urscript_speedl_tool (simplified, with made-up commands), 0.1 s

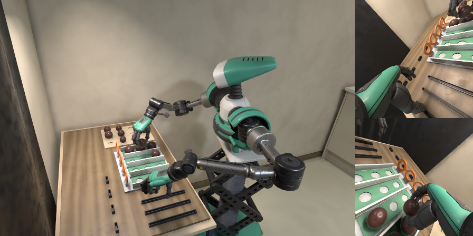R -164 711 1096, -6 100 -7, -66 -9 -74, 42, tips 15 17 124, 24 74 125, 6 74 125, -10 42 56, -22 41 51. L -53 703 717, -10 100 2, 97 10 -22, 71, tips 15 -4 125, 24 -90 126, 7 -89 125, -10 -40 66, -21 -39 59. Base. Camera 1681, 2 45 89, 100 -4 0

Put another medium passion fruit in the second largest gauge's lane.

right: speedl(in_tool([0.087, 0.038, 0.116, 0.00, 0.00, 0.00]), a=5)
right: rq_move(181)
right: set_thumb([0.000, 0.000, 0.000])
right: set_index([0.000, 0.000, 0.000])
right: set_middle([0.000, 0.000, 0.000])
right: set_ring([0.000, 0.000, 0.000])
right: set_little([0.000, 0.000, 0.000])
left: speedl(in_tool([0.000, 0.000, 0.000, 0.00, 0.00, 0.00]), a=5)
left: rq_move(67)
left: set_thumb([0.000, 0.000, 0.000])
left: set_index([0.000, 0.000, 0.000])
left: set_middle([0.000, 0.000, 0.000])
left: set_ring([0.000, 0.000, 0.000])
left: set_little([0.000, 0.000, 0.000])
set_base([0.000, 0.000, 0.00])
